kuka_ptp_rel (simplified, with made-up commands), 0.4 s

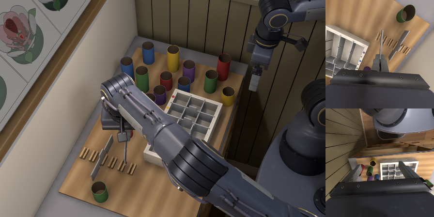R joints -18 -16 4 118 -18 86 25, 260 -212 261, 0 0 -100, 1 100 0, 110. L joints -13 50 16 66 -31 75 -36, 566 45 140, 1 -2 -100, 94 34 0, 2. Torso joints 500. Base. Camera 235 605 1183, 21 -54 -82, -94 -34 -1

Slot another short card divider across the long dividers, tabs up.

L: PTP_REL {A1 -4.66, A2 -3.39, A3 -2.95, A4 8.06, A5 2.59, A6 -5.34, A7 20.58}
L: GRIP(0.3)
